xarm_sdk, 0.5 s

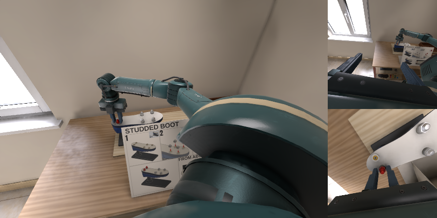R 557 -331 177, 0 1 -100, -86 -52 0, 24. L 266 311 600, 64 -62 -45, -74 -66 -13, 110. Base. Head -54 38. Camera 80 -70 632, 46 -64 -62, -81 -59 0
right.set_servo_cartesian([557.3, -330.9, 177.1, -179.7, 0.7, -58.9])
right.set_gripper_position(188)
left.set_servo_cartesian([266.4, 310.6, 600.2, -163.8, -62.1, -62.4])
left.set_gripper_position(850)
base.move(0.0, 0.0, 0.0)
head.move(-54.0, 38.0)

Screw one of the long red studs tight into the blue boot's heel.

right.set_servo_cartesian([557.0, -331.2, 176.2, -179.6, 0.1, 2.5])
base.move(0.1, 0.1, 0.0)
